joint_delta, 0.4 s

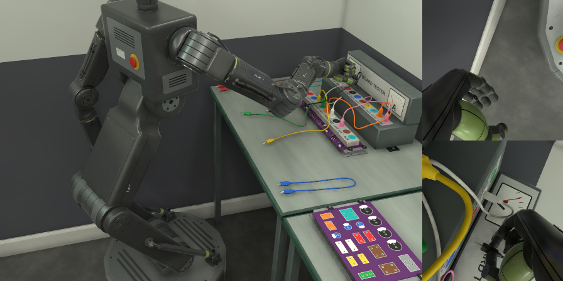R joints 50 24 -50 65 -20 -48 -4, 727 -306 936, 52 -80 -30, 84 55 -2, 1, tips 18 35 106, 19 57 108, 6 45 63, -10 43 56, -22 42 51. L joints -34 11 -1 44 9 -29 37, -161 304 439, -69 -32 -65, -40 -58 71, 36, tips 15 -21 124, 21 -72 126, 4 -73 125, -12 -73 122, -27 -75 109. Torso joints 445. Base. Camera -649 -1121 1668, 52 65 -55, 77 -63 -1

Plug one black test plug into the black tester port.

R492487487481442500522499t500508496i501492495m500500500r500501500l501499501 L500500500500500500500501t500500500i500500500m500499500r500500500l500499500 B500500500
